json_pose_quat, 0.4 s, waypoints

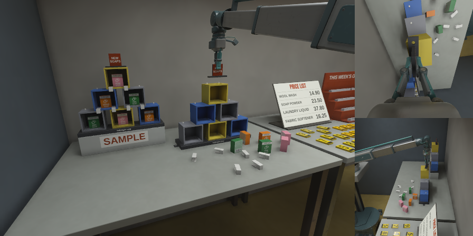R 908 -59 412, 1 0 -100, -99 12 -1, 7. Base. Camera 77 427 400, 92 -28 -27, -30 -95 -4
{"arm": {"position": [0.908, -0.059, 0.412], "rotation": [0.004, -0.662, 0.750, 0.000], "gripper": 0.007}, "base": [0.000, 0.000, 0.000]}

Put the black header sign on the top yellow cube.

{"arm": {"position": [0.904, -0.033, 0.392], "rotation": [0.006, -0.705, 0.709, 0.002], "gripper": 0.000}}
